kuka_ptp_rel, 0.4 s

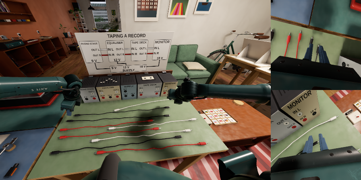R joints 99 73 -114 124 -134 69 -89, 470 -347 81, 56 -21 -80, -43 -90 -6, 21. L joints 104 33 -122 89 -94 85 -41, 516 270 66, 4 42 -91, 100 -10 0, 21. Torso joints 339. Base. Camera 114 -19 480, 77 -17 -62, -22 -98 0

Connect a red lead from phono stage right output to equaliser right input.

R: PTP_REL {A1 -2.76, A2 -11.49, A3 3.10, A4 1.14, A5 4.79, A6 15.24, A7 23.37}
L: PTP_REL {A1 2.10, A2 4.26, A3 -0.58, A4 6.79, A5 -0.92, A6 0.85, A7 2.21}
